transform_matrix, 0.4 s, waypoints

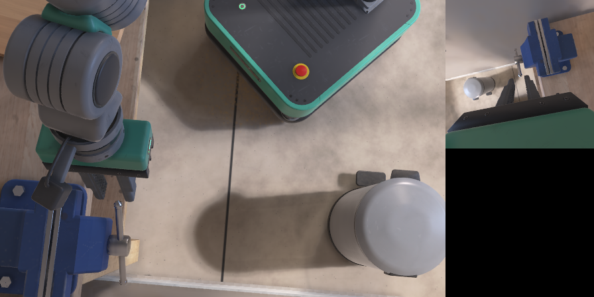R 691 192 1021, 23 22 -95, 70 -71 1, 26. Camera 617 317 1672, -10 -11 -99, -76 65 0
matrix: 0.673 0.704 0.227 0.691 0.671 -0.710 0.215 0.192 0.313 0.008 -0.950 1.021; gripper: 0.026

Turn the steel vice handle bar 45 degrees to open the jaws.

matrix: 0.662 0.706 0.251 0.652 0.660 -0.708 0.252 0.169 0.355 -0.001 -0.935 1.064; gripper: 0.080
